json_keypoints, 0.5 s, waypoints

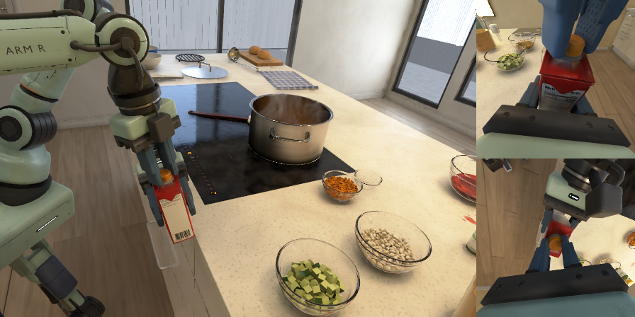R 408 73 172, 18 10 -98, 27 95 15, 26. L 428 78 84, 69 -65 -32, -72 -66 -21, 51. Camera 668 -309 479, -26 82 -51, 93 35 8
{"right": {"points": [386.0, 60.8, 289.0, 401.6, 51.5, 168.2, 413.9, 95.1, 175.1]}, "left": {"points": [345.8, 156.6, 122.3, 402.3, 54.9, 76.2, 453.8, 101.8, 90.9]}}

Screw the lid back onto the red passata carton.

{"right": {"points": [385.5, 61.0, 287.4, 398.1, 71.3, 168.1, 417.3, 75.6, 172.2]}, "left": {"points": [345.1, 157.0, 123.0, 403.9, 57.2, 77.9, 451.0, 100.2, 91.2]}}
